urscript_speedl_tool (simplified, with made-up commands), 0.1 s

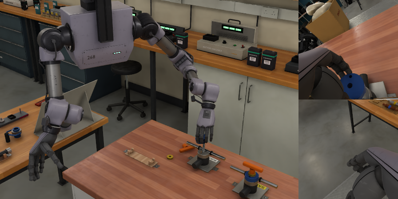R -377 815 1093, 34 73 -60, -89 45 4, 96, tips 15 -12 123, 26 105 124, 5 106 125, -16 106 122, -40 102 103. L 230 958 1533, 1 100 2, 31 -2 95, 51, tips 16 -15 125, 24 -80 125, 5 -81 125, -13 -74 122, -34 -75 109. Base. Camera 2024, -1 44 90, 100 2 0

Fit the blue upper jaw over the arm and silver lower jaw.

right: speedl(in_tool([0.000, 0.000, 0.000, 0.00, 0.00, 0.00]), a=5)
right: rq_move(0)
right: set_thumb([0.000, 0.000, 0.000])
right: set_index([0.000, 0.000, 0.000])
right: set_middle([0.000, 0.000, 0.000])
right: set_ring([0.000, 0.000, 0.000])
right: set_little([0.000, 0.000, 0.000])
left: speedl(in_tool([-0.014, -0.003, 0.002, 0.00, 0.00, 0.00]), a=5)
left: rq_move(158)
left: set_thumb([0.000, 0.000, 0.000])
left: set_index([0.000, 0.000, 0.000])
left: set_middle([0.000, 0.000, 0.000])
left: set_ring([0.000, 0.000, 0.000])
left: set_little([0.000, 0.000, 0.000])
set_base([0.000, 0.000, 0.00])
